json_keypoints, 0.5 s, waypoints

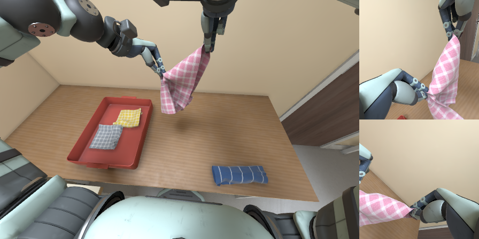R 459 -38 492, 8 -10 -99, 98 -16 9, 0, tips 15 34 105, 21 42 105, 5 33 103, -8 36 46. L 459 96 414, -12 -48 -87, -97 25 0, 0, tips 11 -33 105, 21 -39 105, 4 -43 105, -8 -36 47. Base. Head 5 55. Camera 125 8 638, 57 5 -82, 9 -100 0
{"right": {"points": [450.0, -26.1, 611.5, 449.5, -36.5, 491.6, 469.1, -39.8, 493.4], "thumb": [15.2, 34.2, 105.0], "index": [21.3, 41.7, 105.5], "middle": [4.5, 33.4, 102.6], "ring": [-8.3, 36.5, 46.4]}, "left": {"points": [474.2, 153.4, 518.0, 449.8, 98.1, 413.8, 469.2, 93.1, 413.8], "thumb": [10.7, -33.2, 104.6], "index": [20.7, -39.0, 104.5], "middle": [3.6, -42.7, 104.7], "ring": [-8.3, -35.9, 47.2]}, "base": [0.0, 0.0, 0.000], "head": [0.088, 0.961]}

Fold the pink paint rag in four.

{"right": {"points": [450.1, -26.8, 611.3, 449.3, -36.2, 491.2, 469.7, -39.7, 493.2], "thumb": [14.8, 56.3, 95.2], "index": [16.0, 29.0, 100.2], "middle": [3.8, 28.3, 99.8], "ring": [-8.2, 35.7, 47.1]}, "left": {"points": [474.3, 153.0, 513.2, 449.6, 95.8, 410.2, 468.9, 90.9, 410.2], "thumb": [15.2, -54.9, 95.1], "index": [16.8, -29.6, 100.3], "middle": [4.5, -35.6, 101.1], "ring": [-8.3, -35.2, 47.9]}, "base": [-0.1, -0.5, -0.001]}
